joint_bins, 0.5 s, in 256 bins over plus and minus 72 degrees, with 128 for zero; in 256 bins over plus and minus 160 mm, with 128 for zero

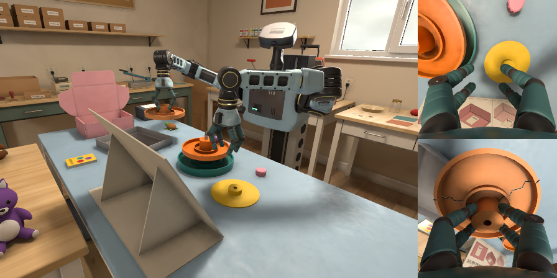R joints 130 64 -112 96 -67 92 68, 483 -308 170, 11 16 -98, -81 59 0, 31, tips 18 -23 130, 19 25 131, -19 24 131, -19 -25 131. L joints 117 26 -110 71 -65 91 135, 552 151 132, 0 0 -100, -7 100 0, 42, tips 19 29 131, 19 -29 131, -19 -29 131, -19 29 131. Torso joints 539. Base. Camera 1081 628 438, -64 -67 -37, -73 68 2

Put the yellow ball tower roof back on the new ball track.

128 128 128 128 128 128 128 38 128 128 128 128 128 128 128 128 128 128 128 128 118 136 121 127 122 116 118 95 128 128 128 128 128 128 128 128 128 128 128 128 128 128 128 128
